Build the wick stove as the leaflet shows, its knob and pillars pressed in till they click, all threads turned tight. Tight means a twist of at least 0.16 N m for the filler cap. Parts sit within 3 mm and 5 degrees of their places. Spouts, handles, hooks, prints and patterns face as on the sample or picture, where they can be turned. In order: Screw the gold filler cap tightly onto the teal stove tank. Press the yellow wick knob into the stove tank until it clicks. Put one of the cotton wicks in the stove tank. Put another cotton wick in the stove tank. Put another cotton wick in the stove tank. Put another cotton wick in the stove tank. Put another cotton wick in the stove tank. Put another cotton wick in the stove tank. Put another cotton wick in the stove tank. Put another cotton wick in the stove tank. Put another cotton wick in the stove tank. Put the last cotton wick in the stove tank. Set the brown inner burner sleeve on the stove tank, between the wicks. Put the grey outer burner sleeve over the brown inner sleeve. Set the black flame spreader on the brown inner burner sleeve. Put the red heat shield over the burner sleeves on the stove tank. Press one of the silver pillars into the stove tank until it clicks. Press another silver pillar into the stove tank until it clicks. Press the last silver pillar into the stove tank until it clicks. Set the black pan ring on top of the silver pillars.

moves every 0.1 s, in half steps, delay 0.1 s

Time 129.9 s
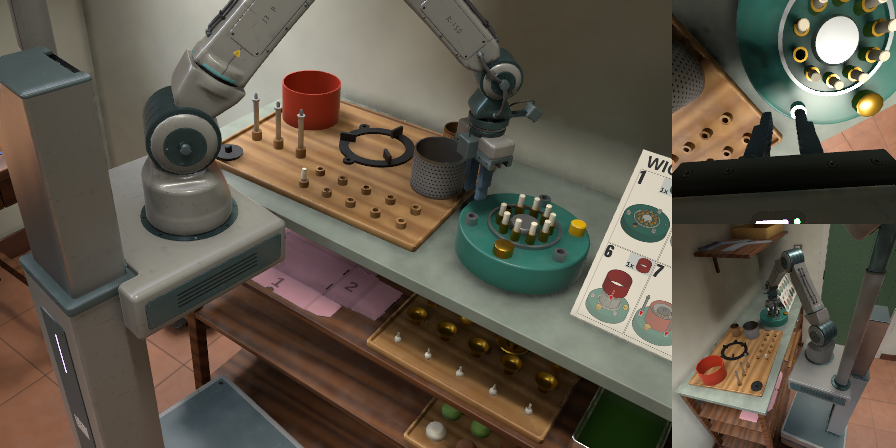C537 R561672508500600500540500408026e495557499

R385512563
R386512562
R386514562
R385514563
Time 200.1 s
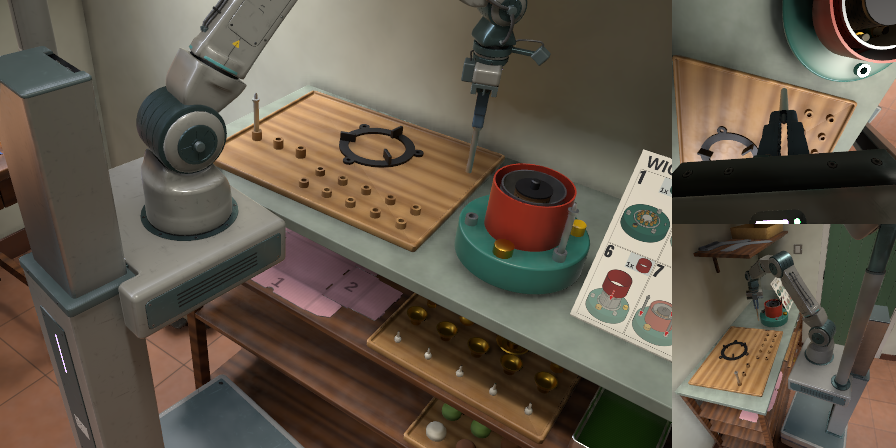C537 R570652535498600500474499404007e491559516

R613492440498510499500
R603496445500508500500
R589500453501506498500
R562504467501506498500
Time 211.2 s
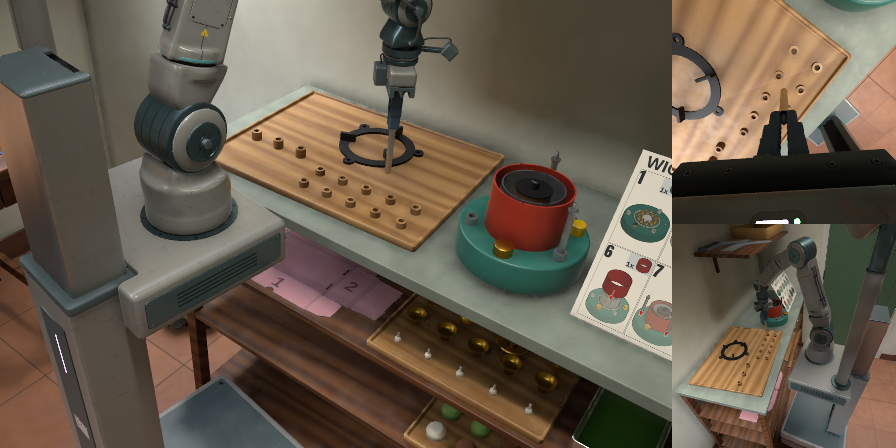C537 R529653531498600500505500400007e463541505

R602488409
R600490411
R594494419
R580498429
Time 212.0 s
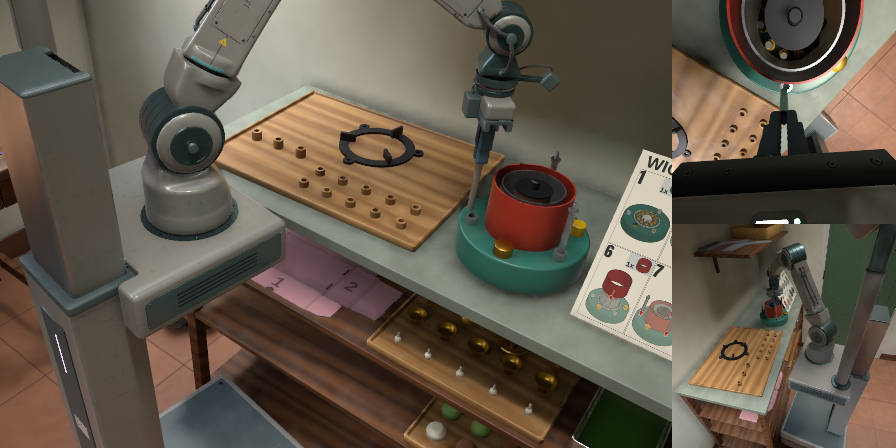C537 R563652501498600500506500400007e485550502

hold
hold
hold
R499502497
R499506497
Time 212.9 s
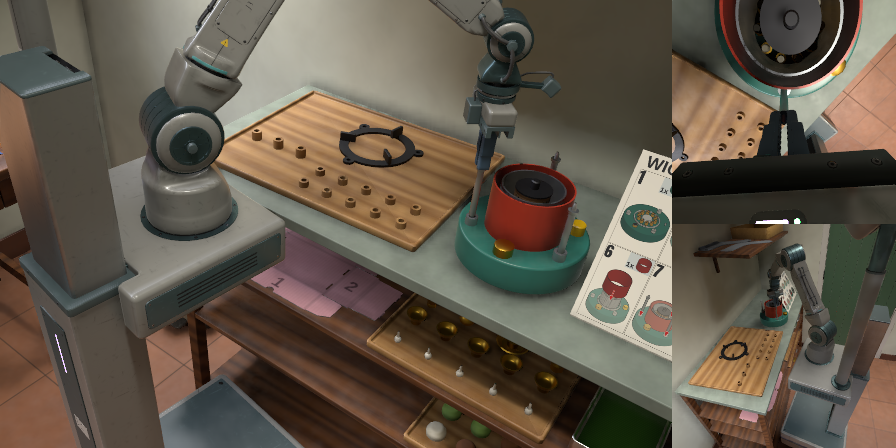C537 R564654501499600500506500400007e487551502

R500512500
R500512500
R500510500
R500512500
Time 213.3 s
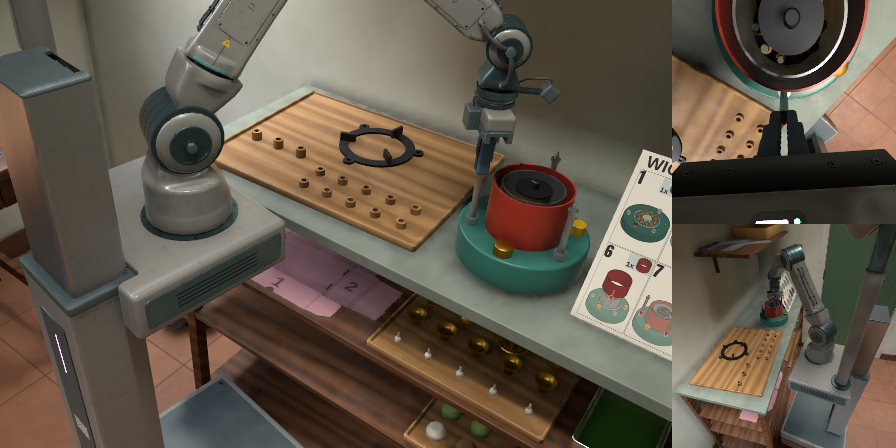C537 R564657501499600500506500400007e488552503

R500512500
R500512500
R500514500
R500520500
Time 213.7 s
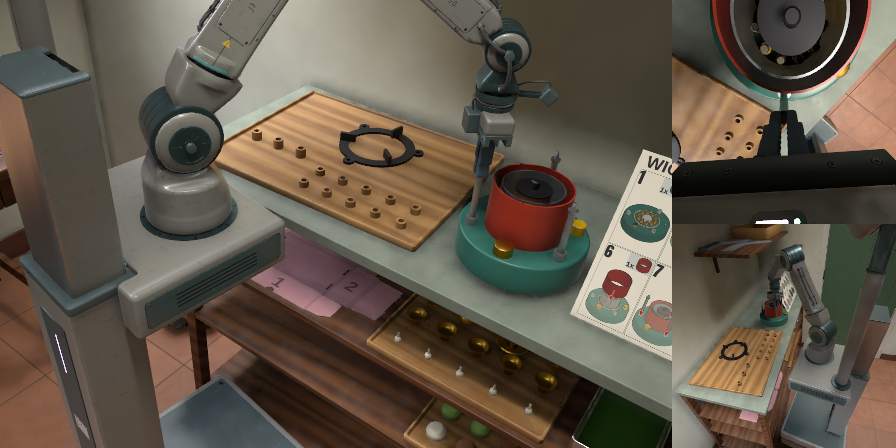C537 R564658501499600500506500400007e488552503

R500524500502500501500
R500526500
R499524502
hold
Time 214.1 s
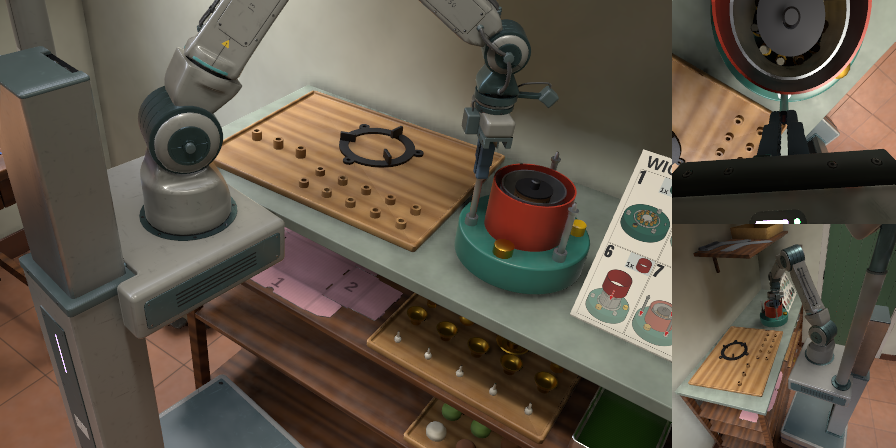C537 R564658500500600501506501400007e489552502

hold
R499510502
R499500502
R499498502
hold
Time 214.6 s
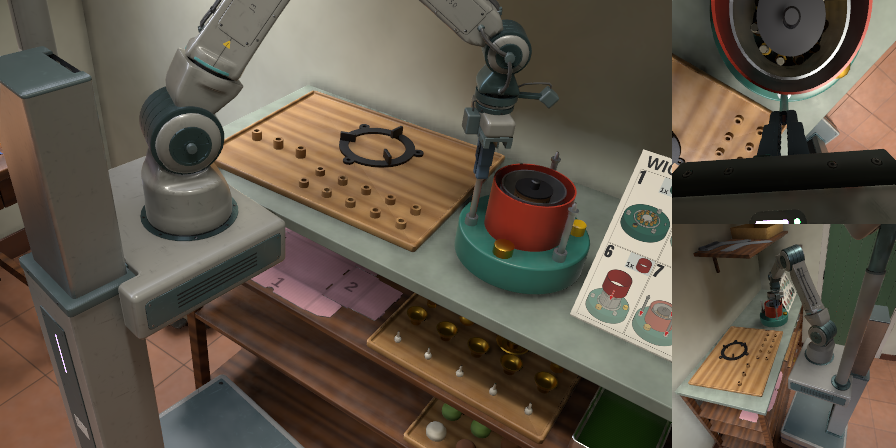C537 R564658500499600500506500400007e488552502

R499496502
hold
hold
R500500500500500500513
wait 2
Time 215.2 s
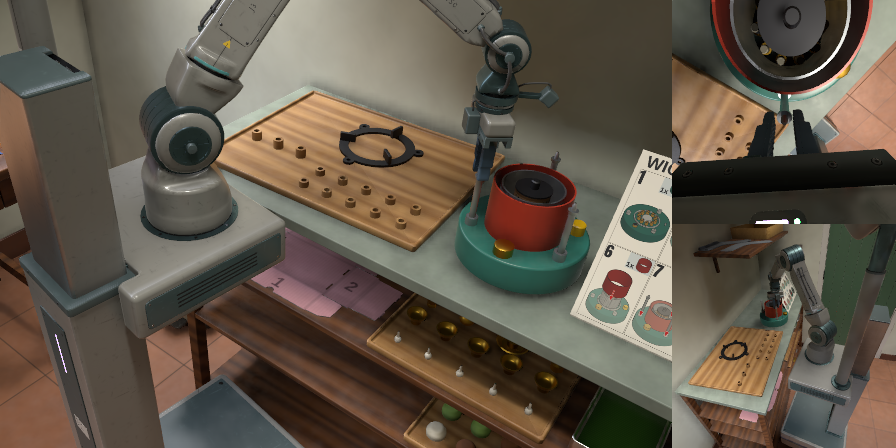C537 R564658501499600500506500400020e488552502

R501498498
R499476497
R497456501
R487460511500498500500
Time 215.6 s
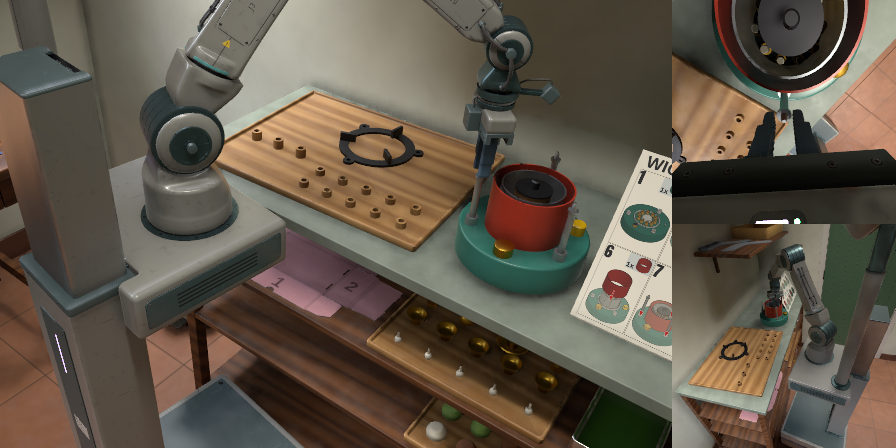C537 R564655500499600500506500400020e488552502

R476482525500496500500
R459508545500494500500
R446526563500494500536
R440540583500494500500
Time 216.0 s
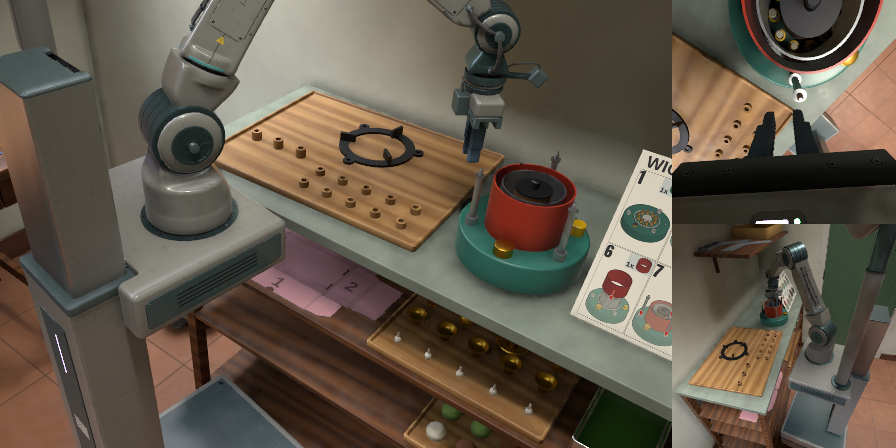C537 R558653507499600500509500400021e482549502

R442546596500492500500
R448548602500492500500
R453548605500492500500
R458548608500492500500
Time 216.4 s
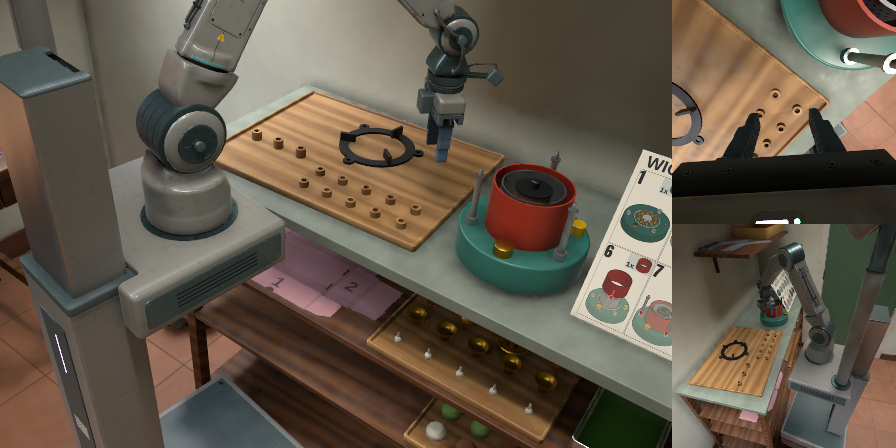C537 R546662527500600500514500401056e478548509

R459546611503490499500
R462546610503492499500
R464546609500492500500e498530564
R466548610500492500500e498536569
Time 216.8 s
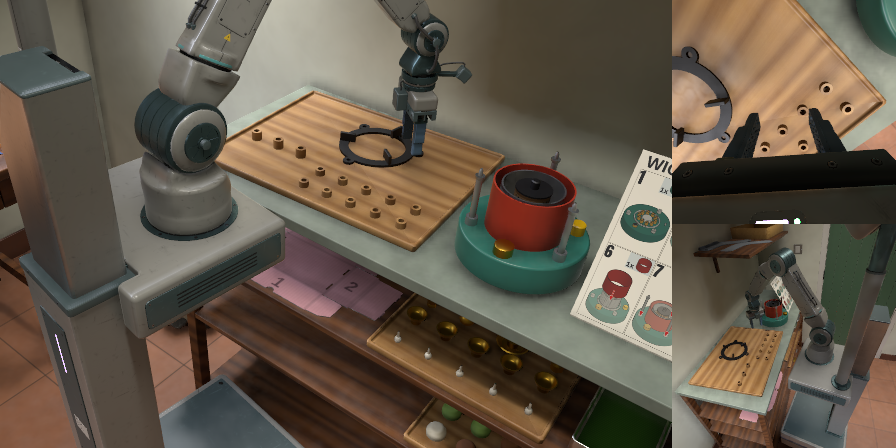C537 R537672549500600500520500402056e478552519

R467548609500492500500
R469546594503492499500
R475542576503494499500
R483532551501496498500
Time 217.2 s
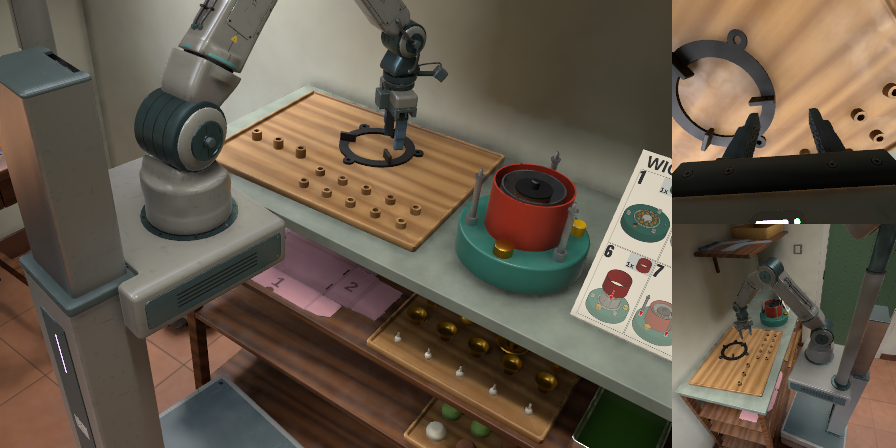C537 R530682570500600500526500403056e478560533

R491524530500496500500
hold
R501504503
hold
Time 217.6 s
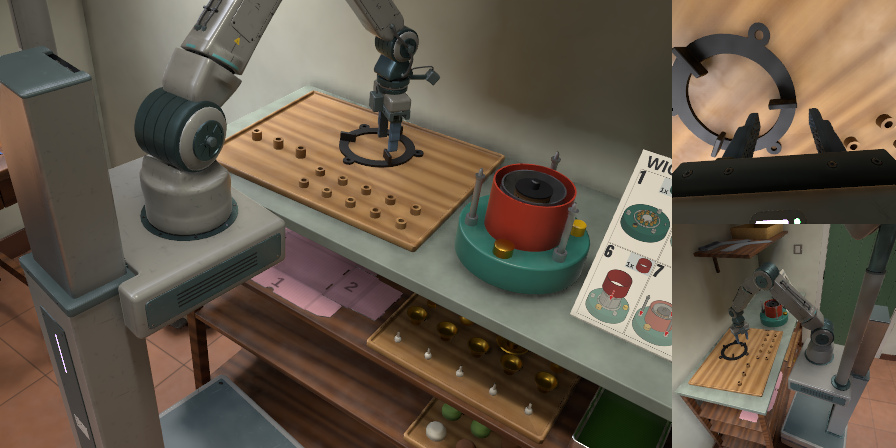C537 R529686576500600500528500404056e478564538

hold
R502510501500502500500
R504522500499502502500
R505538503499502502500
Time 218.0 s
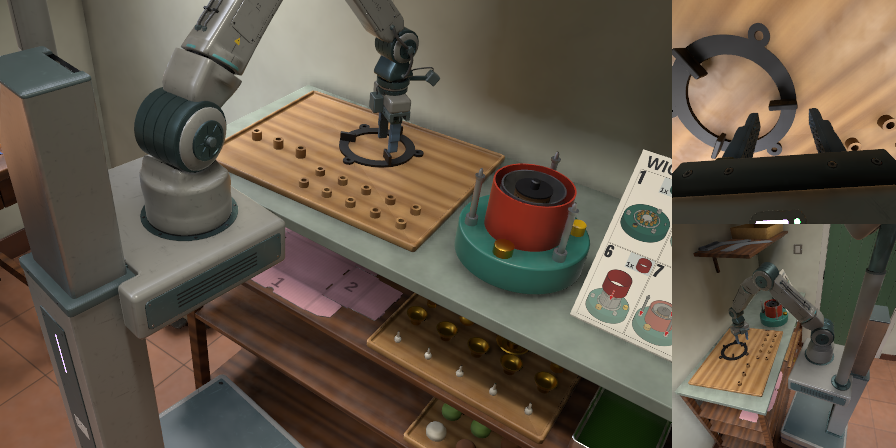C537 R529688576500600500527500404056e478565538

R505546503
R502542501
R500530500
R500516500
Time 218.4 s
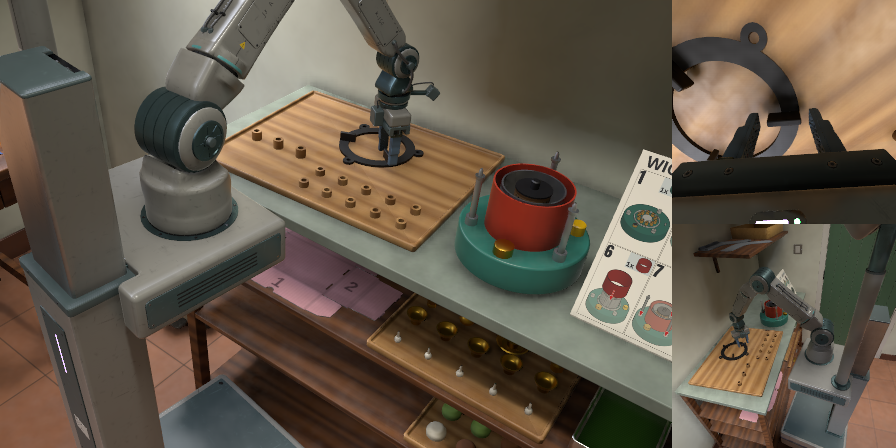C537 R530696576499600500526500404056e482570542

hold
hold
R500500500500500500460
R500500500500500500460
R500500500500500500460
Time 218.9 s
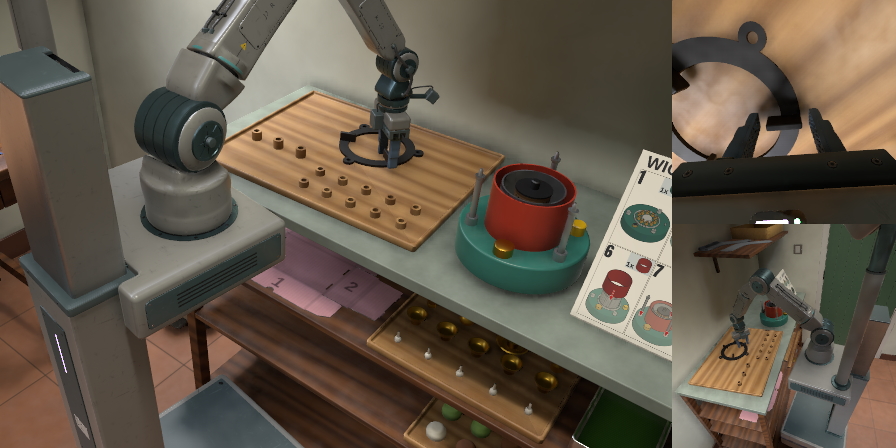C537 R530698576499600500526500404054e483571542

R500500500500500500490
R500500500500500500490
R500500500500500500490
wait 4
R500482500
R499462497500502500500
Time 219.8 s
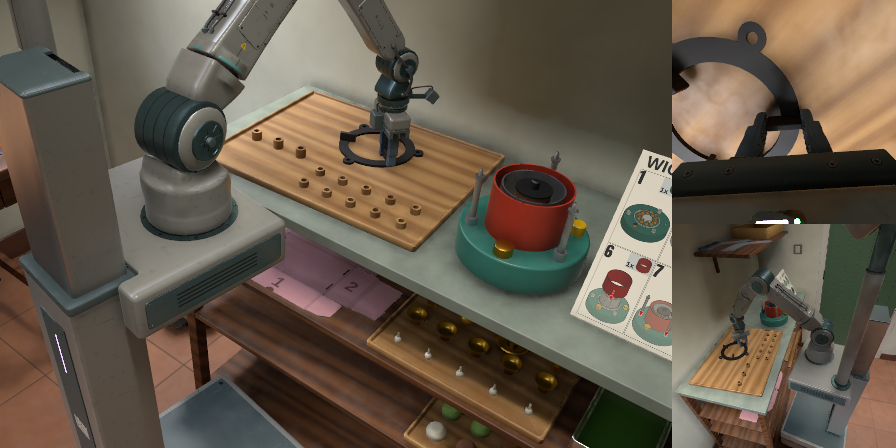C537 R530698576499600500527500404038e483571542

R502440497502506501500
R508426486502512501500
R520418470502518501500
R534418451503522499500
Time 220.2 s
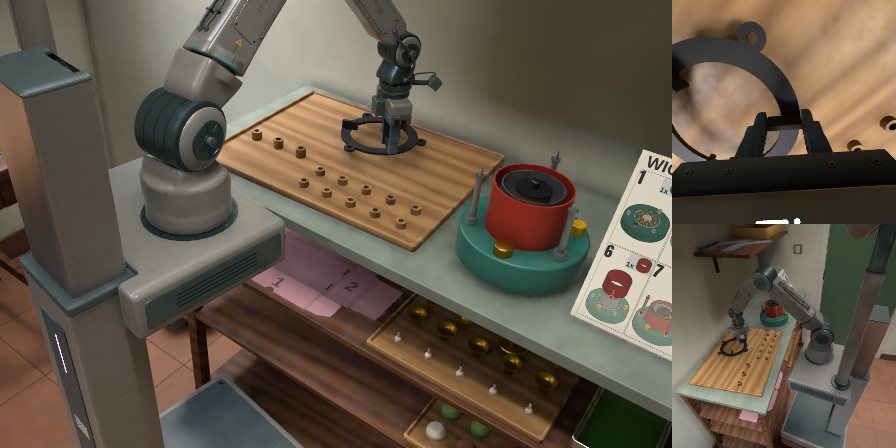C537 R530687575499600499523499403038e479566539

R548428433503524499500
R555440421502524501500
R557452418502522501500
R558458416502522501500
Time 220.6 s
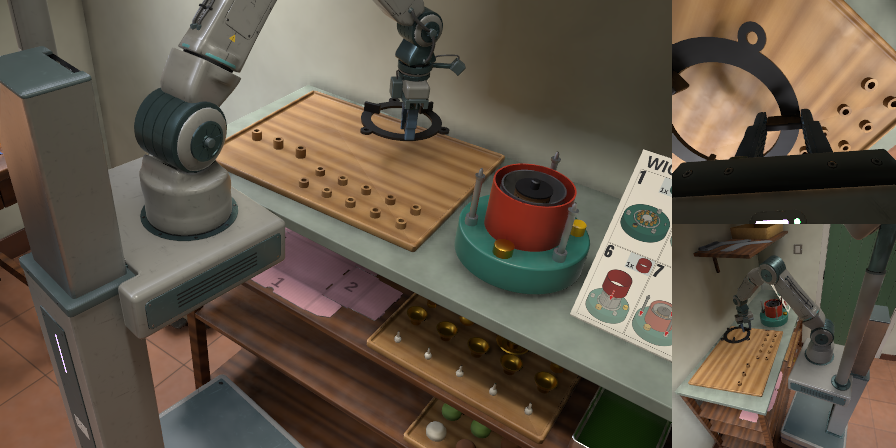C537 R539673563499600499506499400038e478558530

R556460412502524501500
R555462409501524498500
R553462408501522498500
R550460409501522498500
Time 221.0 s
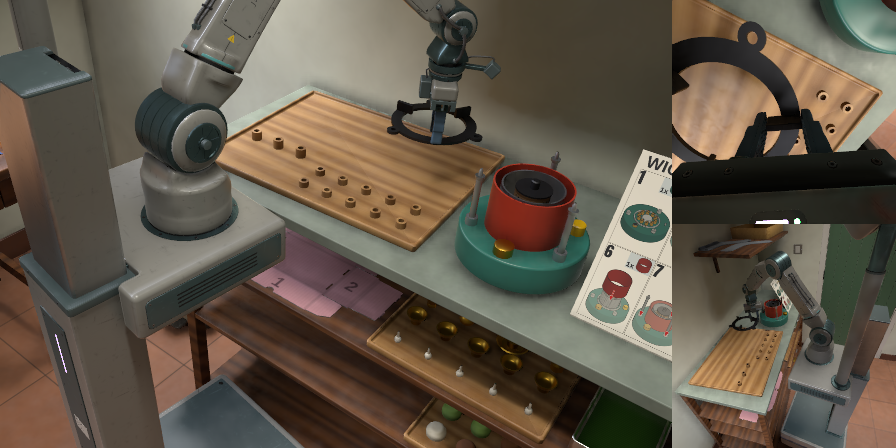C537 R551665544499600499489499401038e482556522

R549460408502524501500
R547460407502524501500
R544460405501522498500
R542460404501522498500
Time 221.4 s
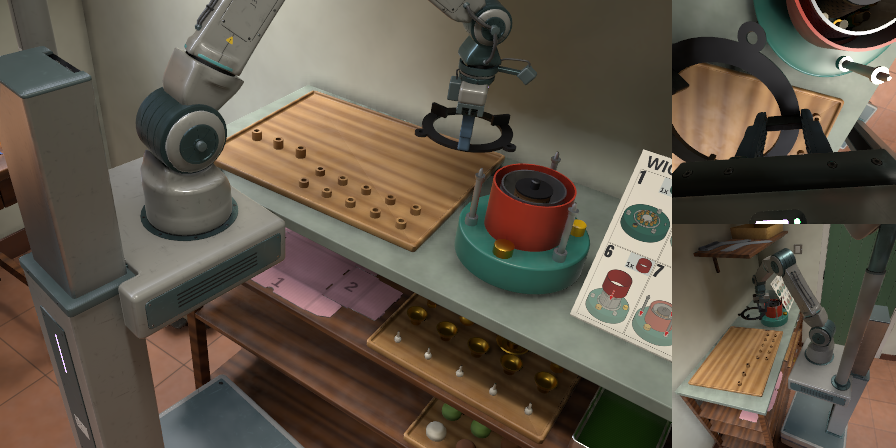C537 R562657525498600500473499404038e486555514

R537460403501522498500
R537462401501524498500
R534466401501524498500
R534472401502522501500
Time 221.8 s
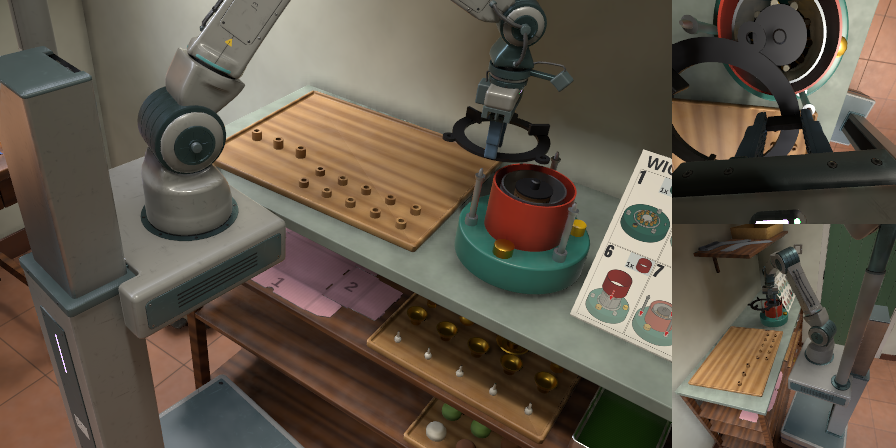C537 R570649505499600499458499409038e489554507

R530490411503520499500
R526510427501518498500
R515524455501512498500
R507526481501508498500
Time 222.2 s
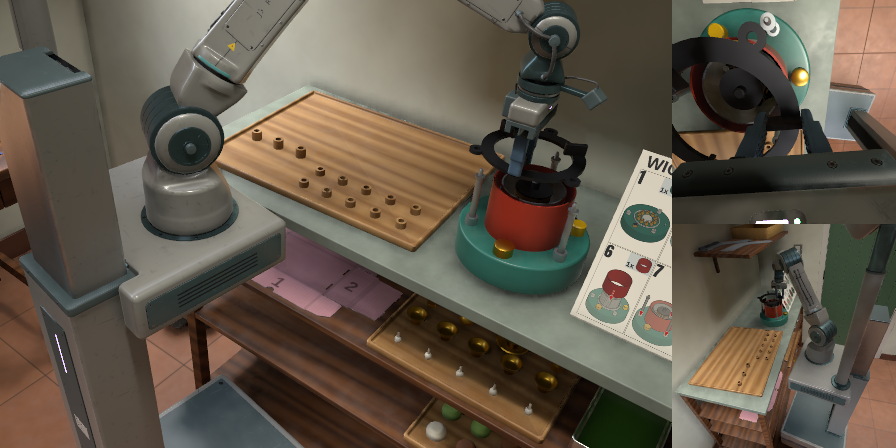C537 R577647486498600500444499417038e495557501

R502516497
hold
R499496502
hold
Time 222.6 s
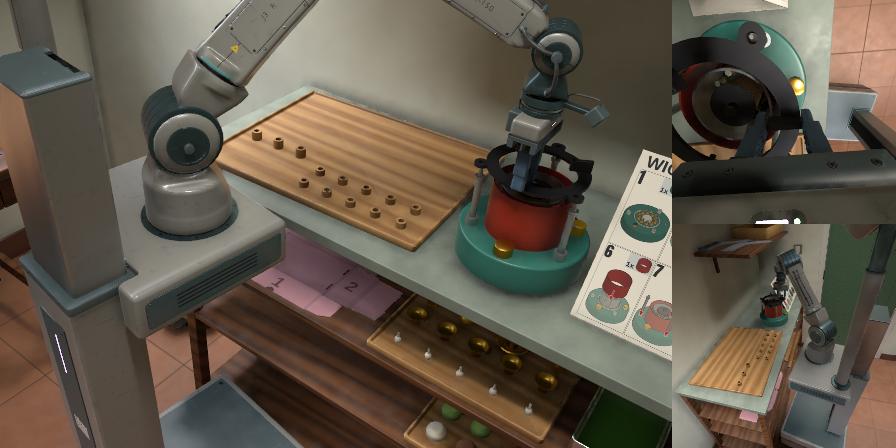C537 R578651484499600500441499419038e498559501

hold
R502500501
R503504502
R503506502
R501508503502500497500
R499508502
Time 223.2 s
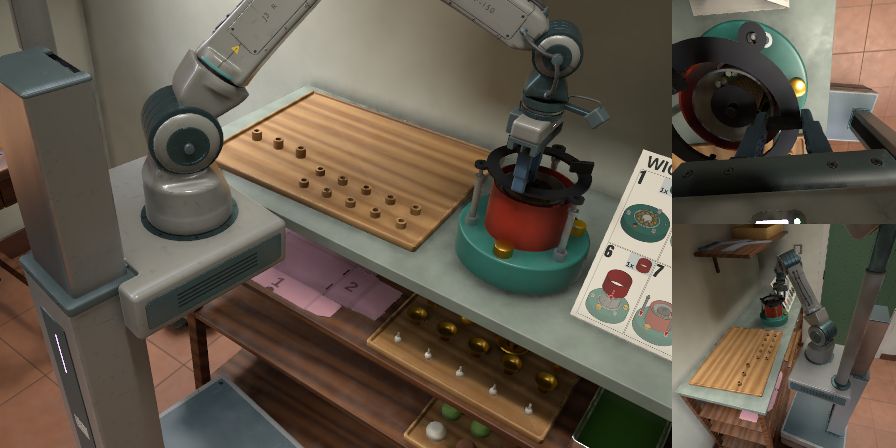C537 R578652484499600500441499419038e498559501

R500508500
R500508500503500499500
R500510500
R500510500
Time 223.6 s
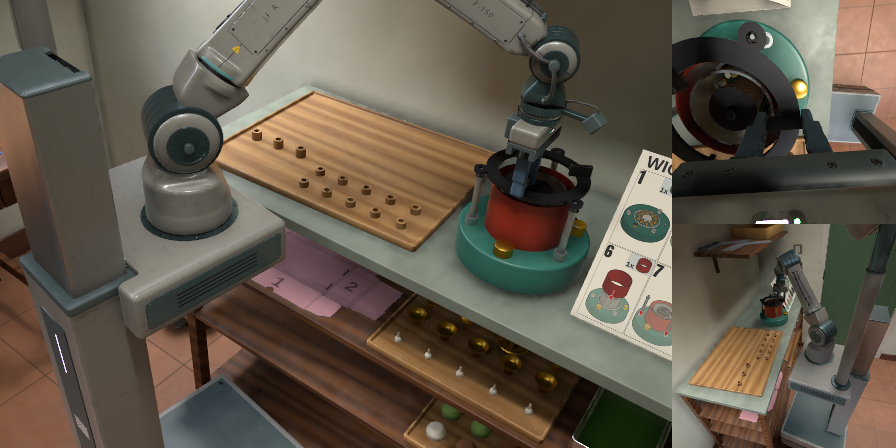C537 R578655484500600500441500419038e499560501

R500508500
R500506500
hold
hold
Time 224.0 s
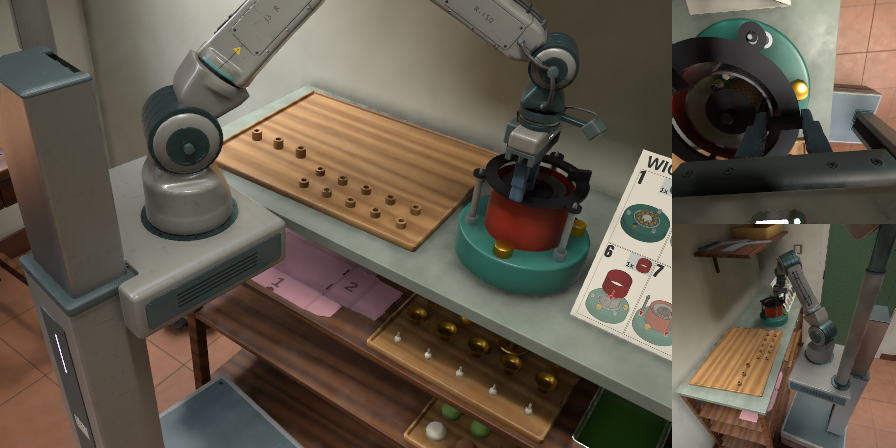C537 R578657484500600501441500419038e499560501

R499502502500500500513
hold
R499500502
R500496500500500500500
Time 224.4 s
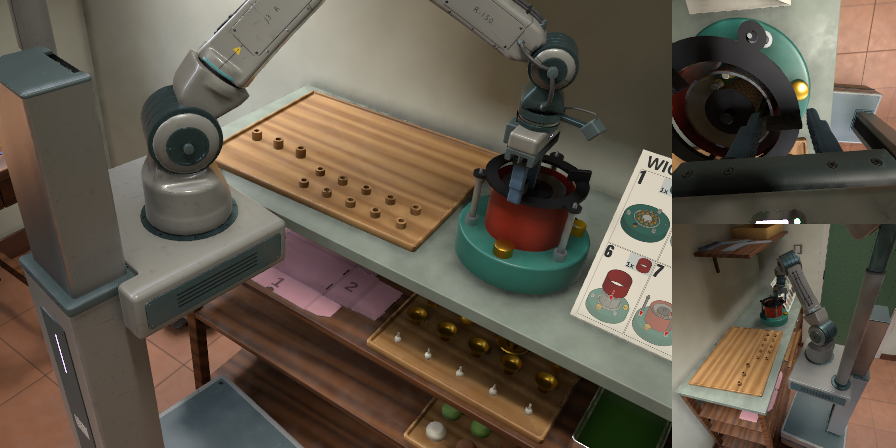C537 R578657484499600500441500419051e499561501

R500488500
R500478500
R498466499
R496460500
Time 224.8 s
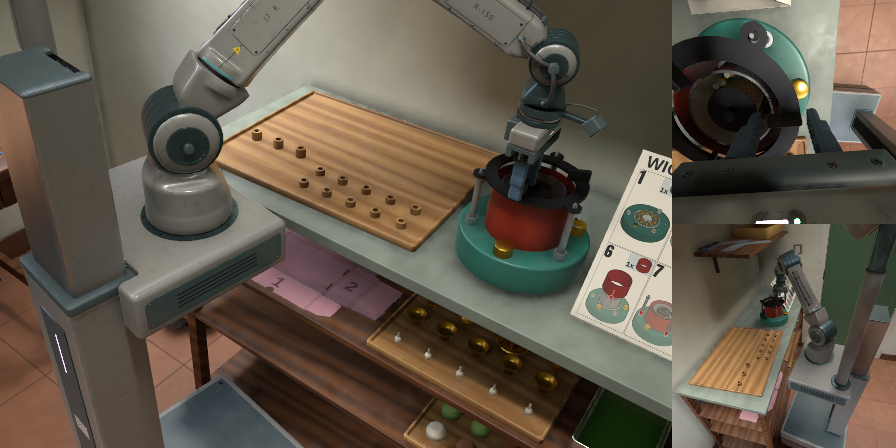C537 R578655484499600500441500419051e499560501

R480458506
R459460517e454468510
R431462529
R411466535
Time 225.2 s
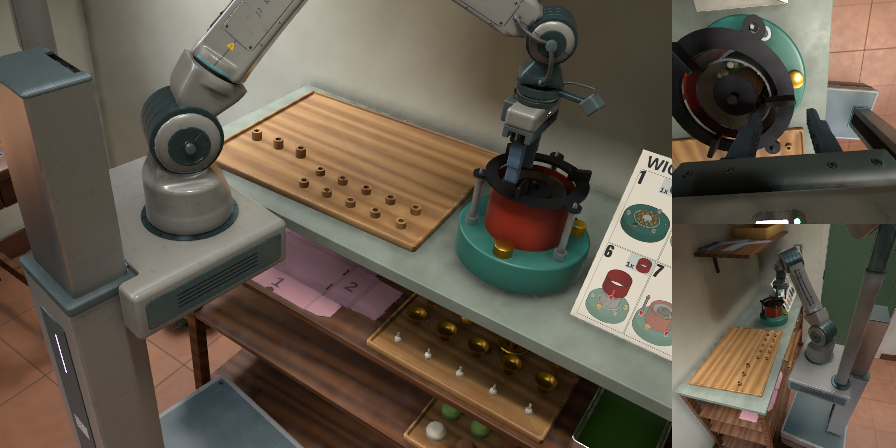C537 R574646486500600500441500419051e493555501

R406472536501500498500
R412480533
R438494526
R463506515
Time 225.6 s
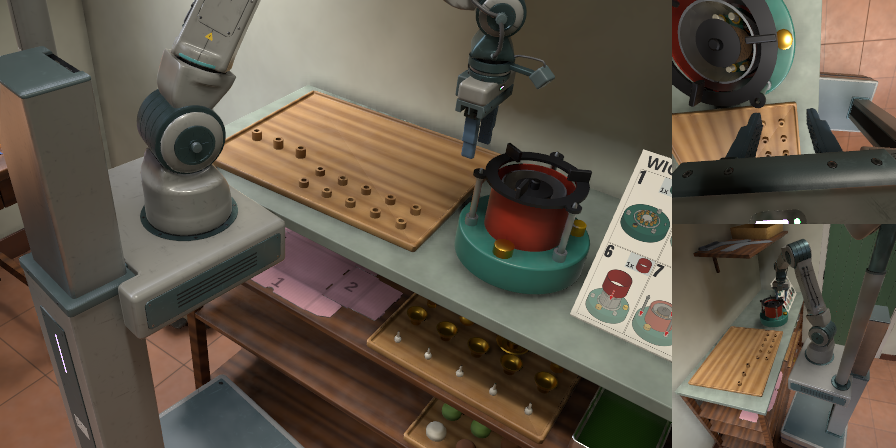C537 R556640493501600501441501419051e474545500

R485508505
R496504502
hold
hold
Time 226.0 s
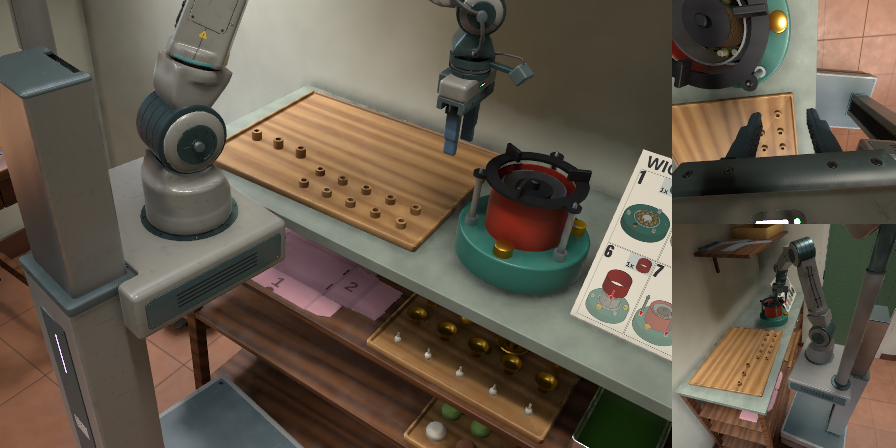C537 R551641495501600501441501419051e470543500

hold
hold
hold
hold
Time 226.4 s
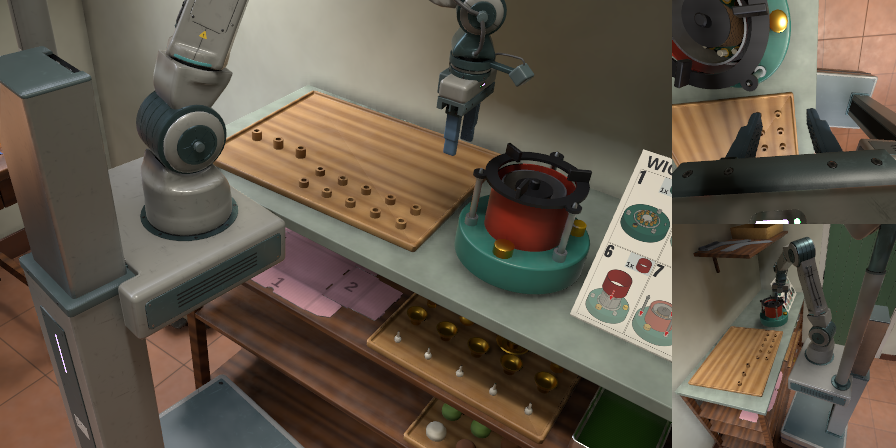C537 R551641495500600501441501419051e471543500

hold
hold
hold
hold
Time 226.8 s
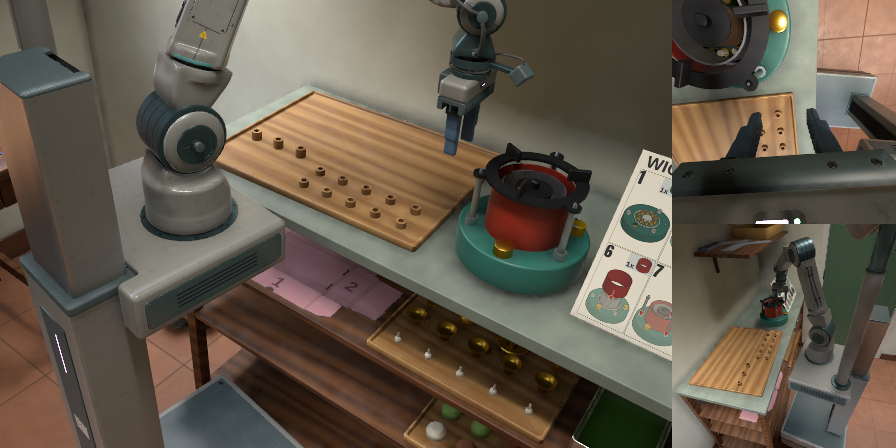C537 R551641495500600501441501419051e471543500

done
